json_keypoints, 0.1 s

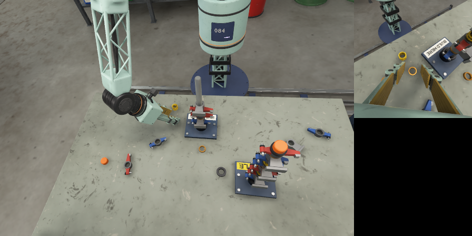R 664 -230 38, -36 35 -86, 71 71 -1, 58. Camera 1156 -19 837, -51 -19 -84, -14 98 -14
{"arm": {"points": [707.7, -272.4, 141.6, 636.7, -257.9, 38.3, 692.0, -202.3, 37.8]}}

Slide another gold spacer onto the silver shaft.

{"arm": {"points": [708.1, -272.4, 134.8, 637.5, -258.2, 31.1, 692.9, -202.6, 30.7]}}
